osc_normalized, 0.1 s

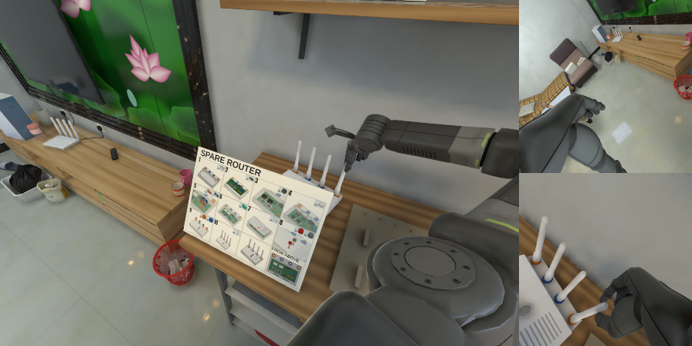R 309 -657 178, 1 -2 -100, 51 -86 2, 8, tips 14 30 124, 18 60 125, 6 45 69, -10 42 62, -21 41 56. L 296 417 426, 0 0 -100, -98 -17 0, 96, tips 15 12 123, 21 -106 124, 4 -106 125, -13 -107 122, -28 -104 102. Base. Head -39 40. Camera 66 -54 638, 58 -48 -66, -63 -77 1

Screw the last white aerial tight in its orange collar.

[0.000, 0.000, 0.000, 0.000, 0.000, 0.000, 0.99, -0.014, 0.017, 0.000, 0.010, -0.013, 0.000, 0.000, 0.000, 0.000, 0.000, 0.000, 0.000, 0.000, 0.000, 0.000, 0.000, 0.000, 0.000, 0.000, 0.000, 0.000, -1.00, 0.000, 0.000, 0.000, 0.000, 0.000, 0.000, 0.000, 0.000, 0.000, 0.000, 0.000, 0.000, 0.000, 0.000, 0.000, 0.000, 0.000, 0.000, 0.000, 0.000]
